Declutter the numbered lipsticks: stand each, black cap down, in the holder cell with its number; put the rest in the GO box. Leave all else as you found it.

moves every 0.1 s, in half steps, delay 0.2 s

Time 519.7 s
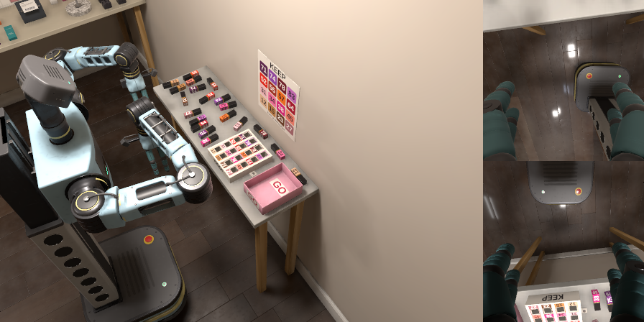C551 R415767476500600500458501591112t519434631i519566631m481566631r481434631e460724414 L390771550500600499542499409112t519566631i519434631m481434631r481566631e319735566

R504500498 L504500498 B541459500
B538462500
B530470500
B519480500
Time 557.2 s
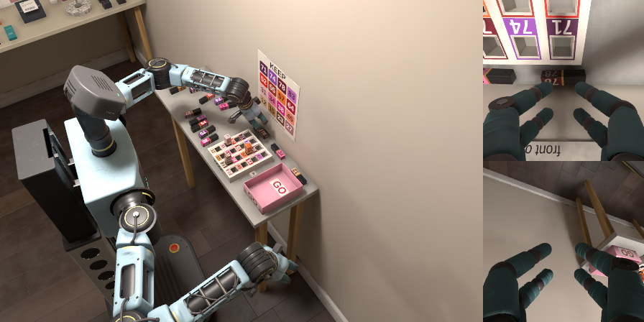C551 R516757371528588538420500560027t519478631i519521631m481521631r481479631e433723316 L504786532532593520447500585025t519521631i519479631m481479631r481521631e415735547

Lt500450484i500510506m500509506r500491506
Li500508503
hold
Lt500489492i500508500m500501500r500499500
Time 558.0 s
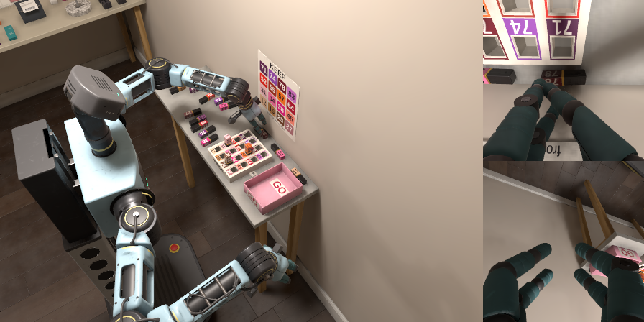C551 R516757371528588538420500560027t519478631i519521631m481521631r481479631e433723316 L504786532532593520447500585000t518482630i519472641m481489639r481511639e415735547

Lt490514501i500510473m500496477r500504477
Li500501485
Lt497503500i500500492
Lt499500500i500499495m500498497r500503497
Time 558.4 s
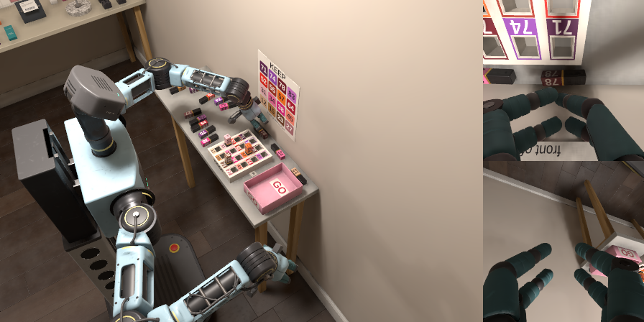C551 R516757371528588538420500560027t519478631i519521631m481521631r481479631e433723316 L504786532532593520447500585000t503498631i519487613m481490611r481510611e415735547

L499502502t499499500i500500497m500499497r500501497
L504518505i500500498r500500497
L511536508
L511548508t499500501i500501498m500500499
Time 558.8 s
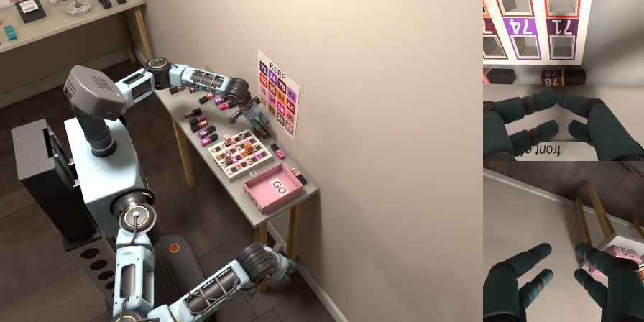C551 R516757371528588538420500560027t519478631i519521631m481521631r481479631e433723316 L505786532532593520447500585000t502499631i519486607m481487607r481513607e415735547

L508548506i500501499
L500534503t499501501
L495518504
L484504513
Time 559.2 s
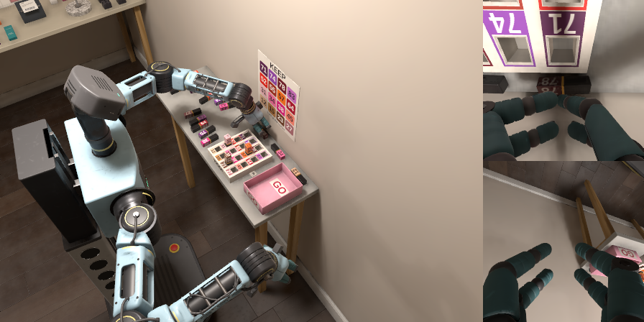C551 R516757371528588538420500560027t519478631i519521631m481521631r481479631e433723316 L507794533532593520447500585000t501499632i519487606m481487606r481512606e416738546

L471502524
L459502537t500501500
L454502541
L448500539
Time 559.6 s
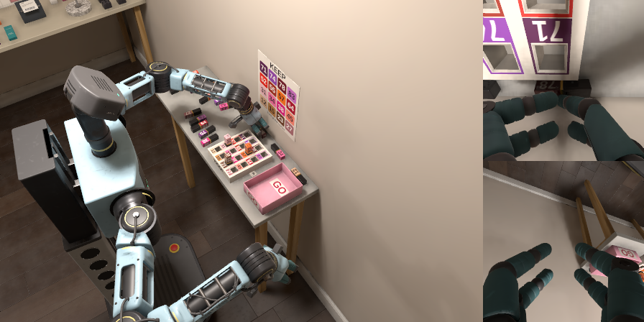C551 R516757371528588538420500560027t519478631i519521631m481521631r481479631e433723316 L504795535532593520447500585000t501499632i519487606m481487605r481512606e414739547

L443500536t500503501e449492528
L439500531e447490527
L439500528t500503501e446486525
L441500525e446494521
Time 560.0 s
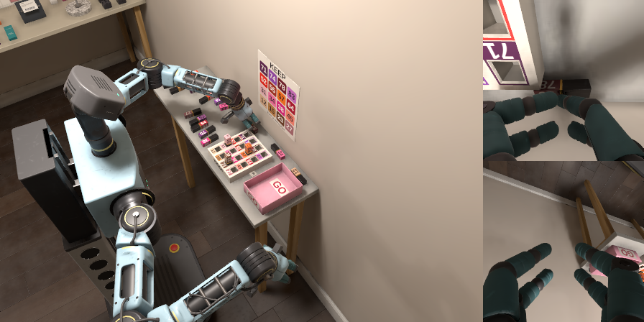C551 R516757371528588538420500560027t519478631i519521631m481521631r481479631e433723316 L495795542532593520447500585000t501499632i519487606m481487605r481512606e406738552

L448498522e454492517
L464482516t500502501
L481464509
L493452503t500499500
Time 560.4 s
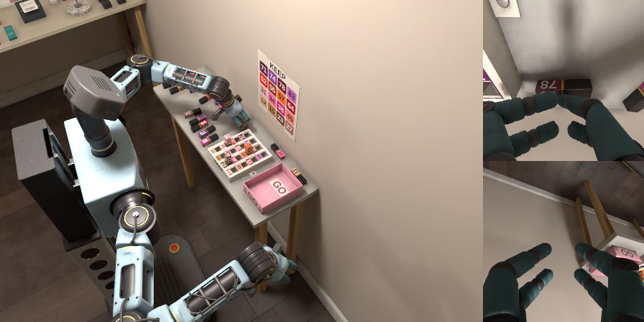C551 R515757371528588538420500560027t519478631i519521631m481521631r481479631e433723316 L486795546532593520447500585000t501500632i519487606m481487605r481512606e396737556

L498452499
L498468499
hold
hold
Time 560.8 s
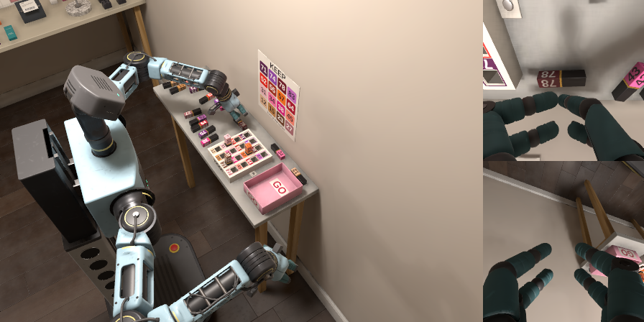C551 R516757371528588538420500560027t519478631i519521631m481521631r481479631e433723316 L485787546532593520447500585000t501500633i519487606m481487605r481512606e394734557

hold
Lr500501500
Lt502509503i500495508m500495508r500506508
Lt507530506i500479521m500479521r500521521
Lt511550503i500459525m500459525r500541525
Lt514554496i500454517m500453517r500546517
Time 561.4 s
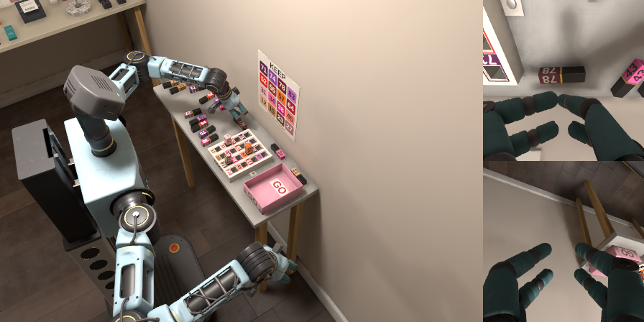C551 R515757371528588538420500560027t519478631i519521631m481521631r481479631e433723316 L485786546532593520447500585000t501500633i519487606m481487606r481513606e394734557

hold
Lt506519494i500481500r500519500
Lt503507497m500493499
hold
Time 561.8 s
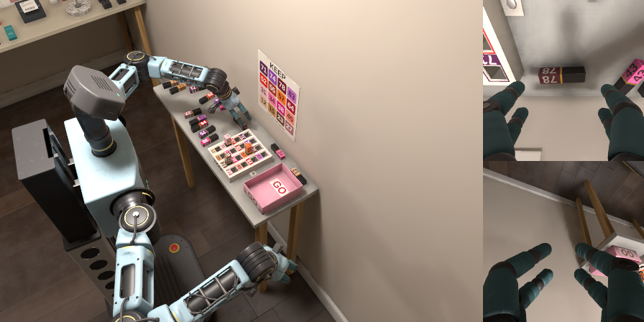C551 R515757371528588538420500560027t519478631i519521631m481521631r481479631e433723316 L485786546532593520447500585101t516559634i519441632m481441632r481558632e394734557

L494498501t501495500i500506500m500506500r500494500
L479496505501502498500t500488500i500512500m500512500r500488500
L459492510503502495500m500512500
L445490515505502493500t500490499i500510499m500511499r500490499
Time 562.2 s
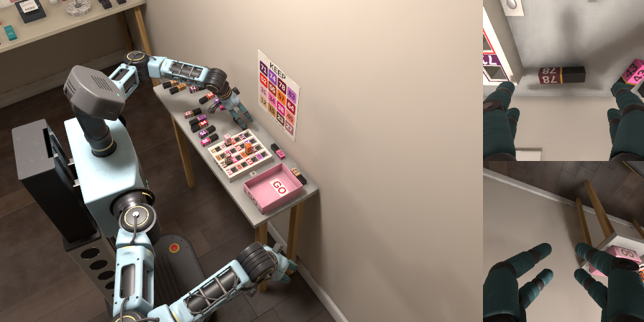C551 R515757371528588538420500560027t519478631i519521631m481521631r481479631e433723316 L485786546532593520447500585112t519564632i519435631m481436631r481565632e394734557

L440490516505504493500t500490499i500510499m500511499r500490499
L440490516503504495500t500489500i500511500m500512500r500489500
L440490516503504495500t500488500i500512500m500513500r500488500
L440490516503504495500t500488500i500512500m500513500r500488500
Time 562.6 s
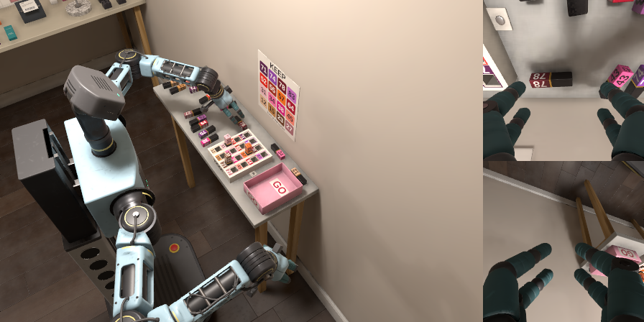C551 R515757371528588538420500560027t519478631i519521631m481521631r481479631e433723316 L477785548535591521448500586085t519550631i519449631m481451631r481551631e385733559

L438490515503504492500t500488500i500512500m500512500r500488500
L438490515503504492500t500488500i500512500m500512500r500488500
L440490516505504493500t500488500i500512500m500512500r500488500
L440490516503504495500t500493500i500512500m500511500r500488500
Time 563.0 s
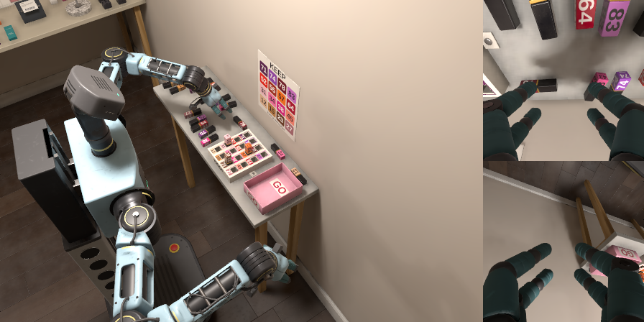C551 R515757371528588538420500560027t519478631i519521631m481521631r481479631e433723316 L467783551539589522451500587056t519535631i519463631m481465631r481537631e372731560

L441492515503504495500t500495500i500505500m500505500r500495500
L441492515502504494500t500496500i500505500m500504500r500494500
L441492515503504492500t500498500i500502500r500498500
L438490515505504493500t500499500i500503500r500498500
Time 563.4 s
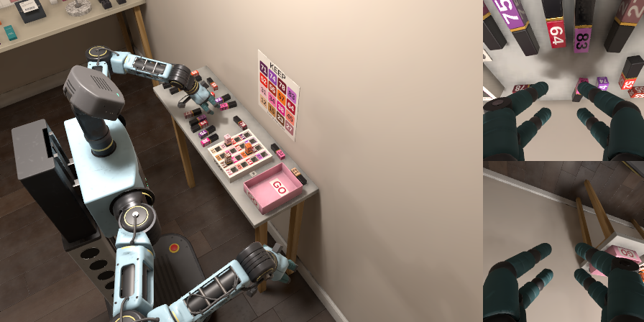C551 R515757371528588538420500560027t519478631i519521631m481521631r481479631e434723316 L457782554543587523453500588033t519524631i519475631m481477631r481525631e359728558

L438490515505502493500r500498500
L438490515503504495500i500502500
L440492516502504494500
L440496516502504494500
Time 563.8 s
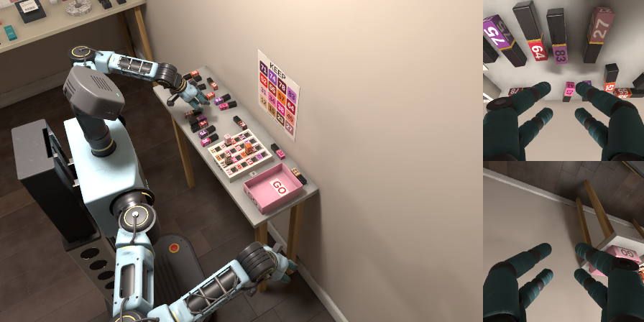C551 R515757371528588538420500560027t519478631i519521631m481521631r481479631e434723316 L449780556547585524454500589028t519522631i519477631m481479631r481523631e346723553

L441502515503504492500e435482450
L446514514
L456528511503502495500
L473542508
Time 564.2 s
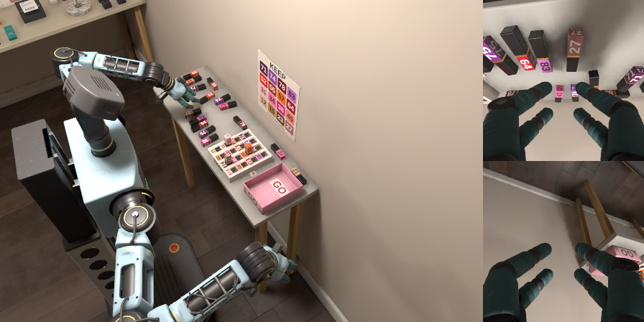C551 R515757371528588538420500560027t519478631i519521631m481521631r481479631e434723316 L437779559551582525457500590027t519522631i519479631m481479631r481521631e334719545

L486548502
L496536499
hold
hold
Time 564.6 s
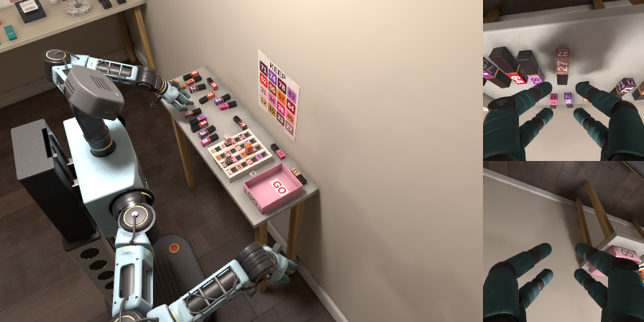C551 R515757371528588538420500560027t519478631i519521631m481521631r481479631e434723316 L432785561553581525458499591027t519522631i519479631m481479631r481521631e330718541

hold
L500518500498502499500
L503538500
L503552500
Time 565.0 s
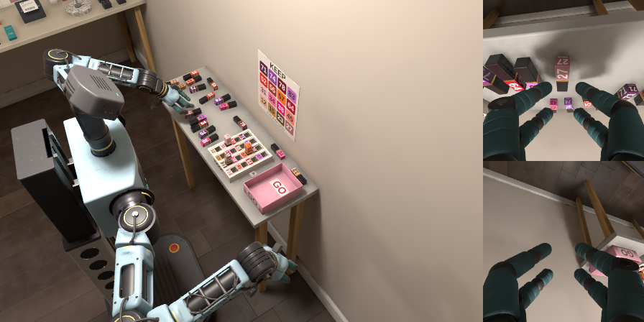C551 R515757371528588538420500560027t519478631i519521631m481521631r481479631e434723316 L432788561553581525458499591027t519522631i519479631m481479631r481521631e330718542

L503550500
L500534500
L498518499
hold
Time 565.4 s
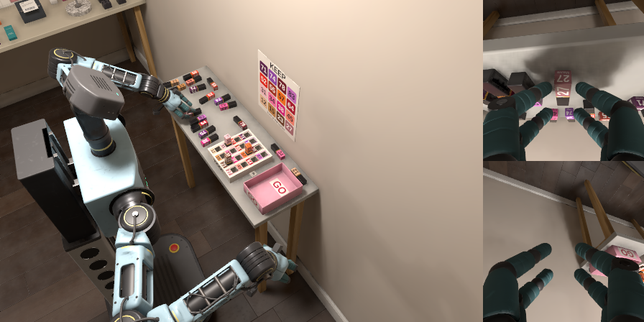C551 R515757371528588537420500560027t519478631i519521631m481521631r481479631e434723316 L432795561554581524458500591027t519522631i519479631m481479631r481521631e333719544

hold
hold
Lt500495500i500505500m500505500r500495500
hold
Lt500495500i500505500m500505500r500495500
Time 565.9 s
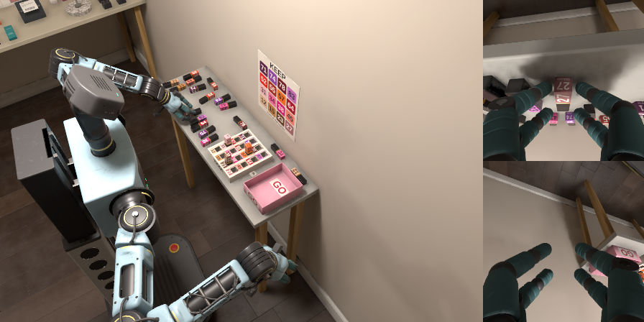C551 R515757371528588537420500560027t519478631i519521631m481521631r481479631e434723316 L432797561554581524458500591026t519521631i519479631m481479631r481521631e334720545

Lt500499499i500502499m500502499r500498499
Lt500499499i500502499r500498499
Lt500498499i500503499m500501499
Lt500498500i500502500m500501500
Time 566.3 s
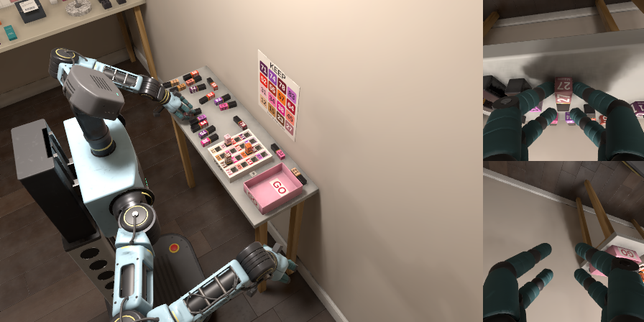C551 R515757371528588537420500560027t519478631i519521631m481521631r481479631e434723316 L432797561554581524458500591018t519517631i519483631m481484631r481516631e334720545

hold
hold
hold
L498466499i500503499e486498488
L498430499501502498500e473490476
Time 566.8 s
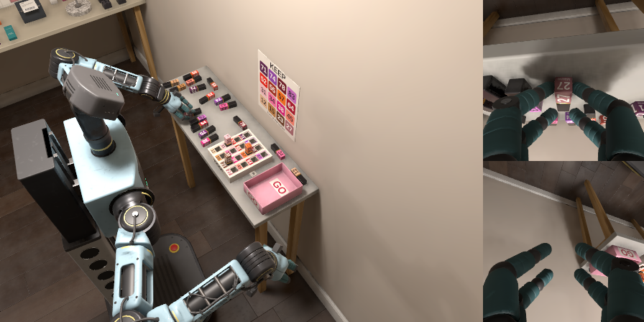C551 R515757371528588537420500560027t519478631i519521631m481521631r481479631e434723316 L432797561554581524458500591018t519517631i519483631m481485630r481515630e334720545

L498384499502502497500e462484464
L500358497502502494500e460484460
L505342489501508496500e467490467
L514342476501520498500e486500485
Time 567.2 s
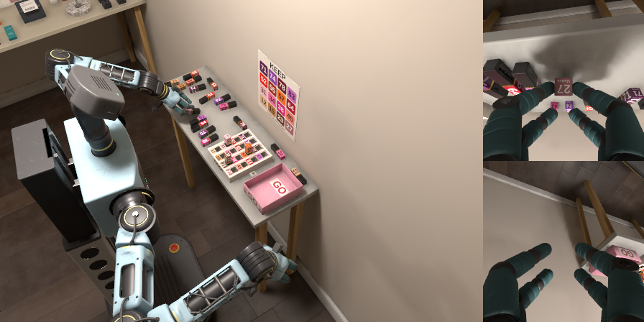C551 R515757371528588537420500560027t519478631i519521631m481521631r481479631e434723316 L432788561554580524459500591018t519517631i519483631m481485630r481515630e330718542

L530356453500540500500e508512510
L547378430499558504500
L559412412498574506500
L566444399499582509500
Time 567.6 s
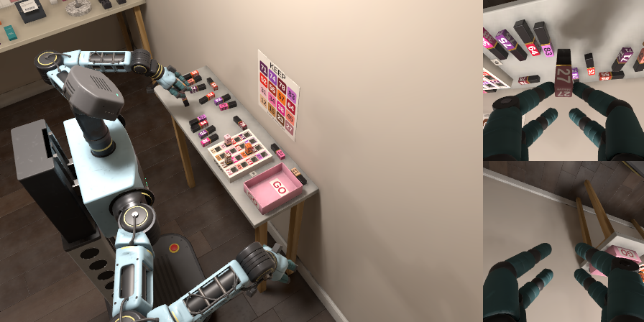C551 R515757371528588538420500560027t519478631i519521631m481521631r481479631e434723316 L434761557557580520467500594018t519517631i519483631m481485630r481515630e327718538

L571470391500586510500
L573484385502586511500
L577490376502584511500
L581492371503582510500
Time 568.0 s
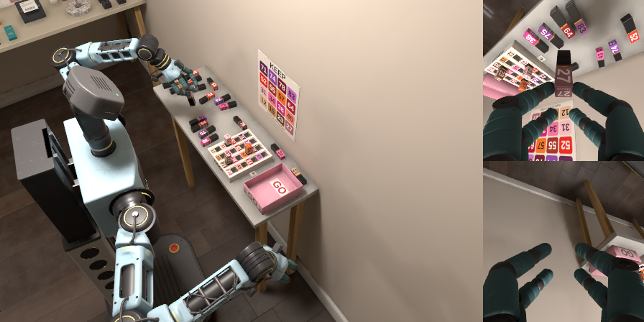C551 R515757371528588537420500560027t519478631i519521631m481521631r481479631e434723316 L445750541556583494511500599018t519517631i519483631m481485630r481515630e340721549

L584492363504574508500e683522538
L585490362505566506500e688514517
L584488359505554503500e687504494
L586492360503544502500e679500474
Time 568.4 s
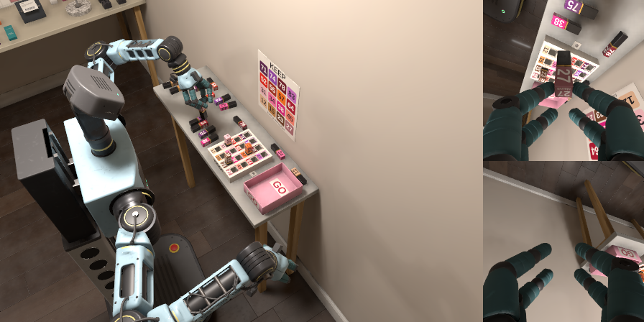C551 R515757371528588537420500560027t519478631i519521631m481521631r481479631e434723316 L458748519541587472556500583018t519517631i519483631m481485630r481515630e368725559

L584508363503536502500e664500458
L579532370502530501500e643506446
L565574394503522500500e601524453
L548606421501514498500e564540464
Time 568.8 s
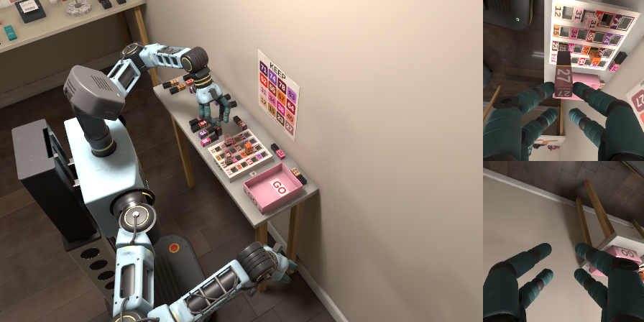C551 R516757371528588537420500560027t519478631i519521631m481521631r481479631e433723316 L473747495528589464578501562018t519517631i519483631m481485630r481515630e399725556

L527616455500508497500
L512600479
L503564495
hold
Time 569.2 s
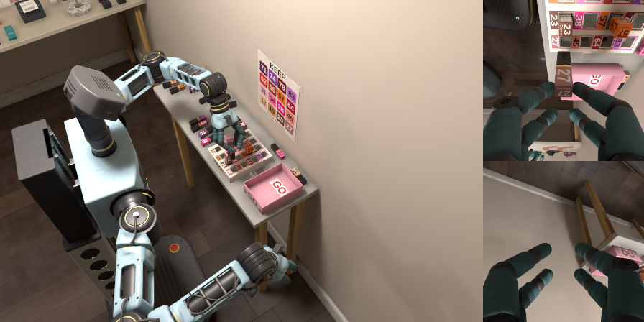C551 R516757371528588537420500560027t519478631i519521631m481521631r481479631e433723316 L483762479523589462585501553018t519517631i519483631m481485630r481515630e413730549

hold
hold
hold
L495508507
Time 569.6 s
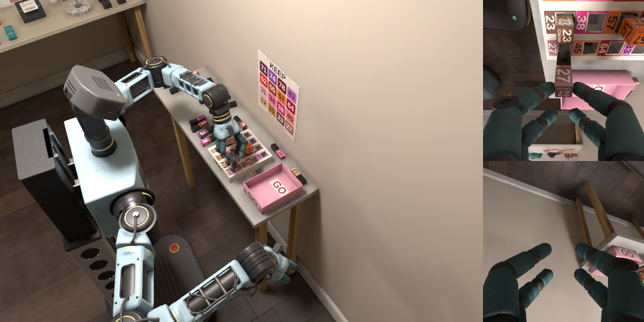C551 R515757371528588538420500560027t519478631i519521631m481521631r481479631e433723316 L483770478524589461585500553018t519517631i519483631m481485630r481515630e413734549

L496516509
L497526508
L498532503
L500538500
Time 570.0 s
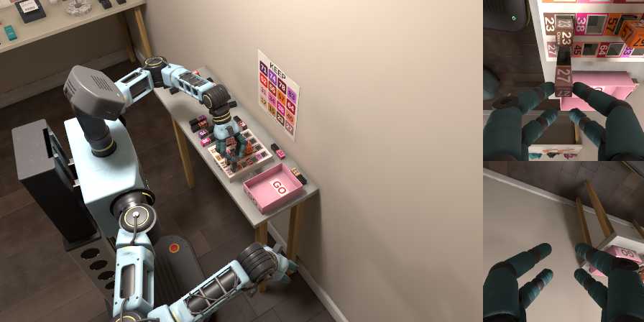C551 R516757371528588538420500560027t519478631i519521631m481521631r481479631e433723316 L483772479524589461585500553018t519517631i519483631m481485630r481515630e412735549

L500540497
L500538497
L498536499
L497526500
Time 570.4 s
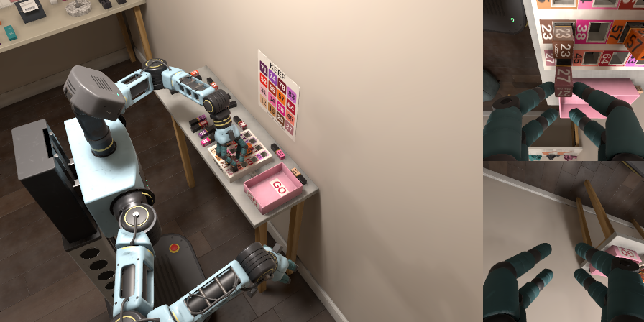C551 R516757371528588538420500560027t519478631i519521631m481521631r481479631e433723316 L483778479524589461585500553018t519517631i519483631m481485630r481515630e412737549

hold
hold
hold
Lt500499500i500502499
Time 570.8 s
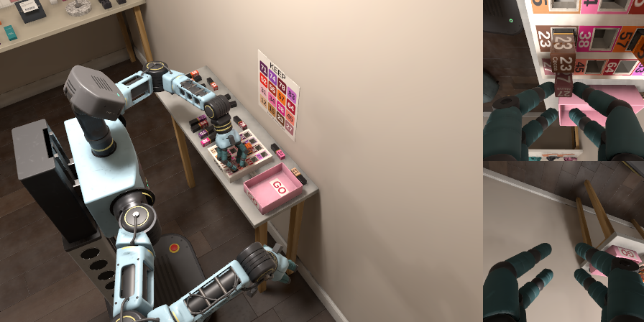C551 R516757371528588538420500560027t519478631i519521631m481521631r481479631e433723316 L483783479524589461585500553017t519517631i519483631m481485630r481515630e411739549

L499498502i500501500
Lt500501500i500499500m500499500r500501500
Lt500503500i500496500m500496500r500504500
Lt500504500i500496500
Lm500496500
Lr500503501
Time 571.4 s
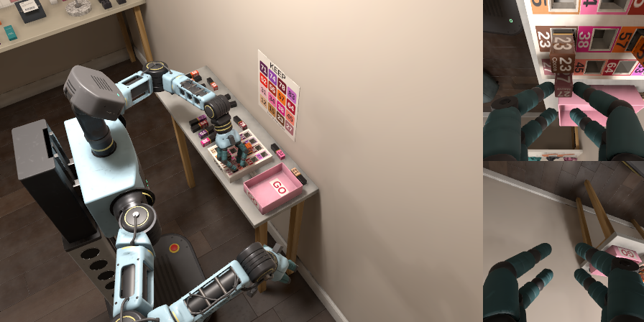C551 R516757371528588538420500560027t519478631i519521631m481521631r481479631e433723316 L484783479524589461585500553022t519519631i519481631m481483630r481517630e411739549

Lm500498501
L497494500
L498466503
L498436510500496500500m500499500r500501500
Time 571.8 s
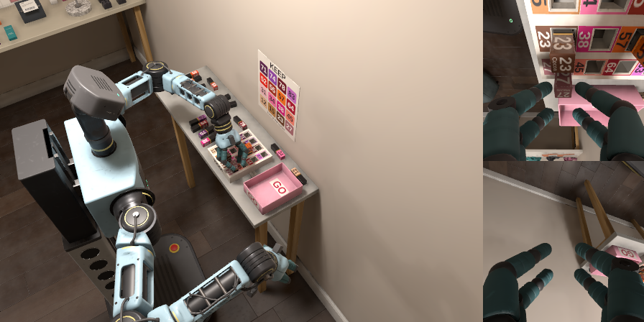C551 R516757371528588538420500560027t519478631i519521631m481521631r481479631e433723316 L484783479524589461585500553026t519521631i519479631m481480631r481520631e411739549

L496420548500480500500e479458520
L492426592500460500500
L489452631500444500500
L487484652500436500500
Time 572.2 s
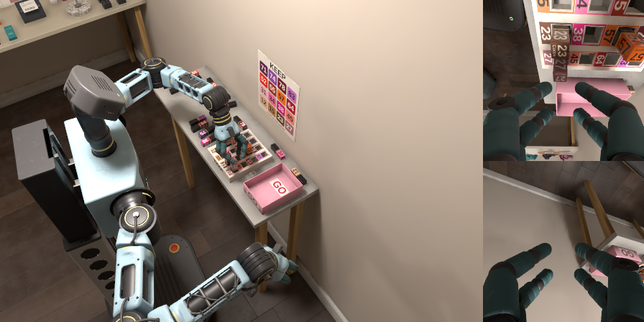C551 R516757371528588538420500560027t519478631i519521631m481521631r481479631e433723316 L484773483526589463582500558026t519521631i519479631m481479631r481521631e411736550

L486506659500434500500
L487518662502434501500
L487520662502434501500
L484522662502434501500
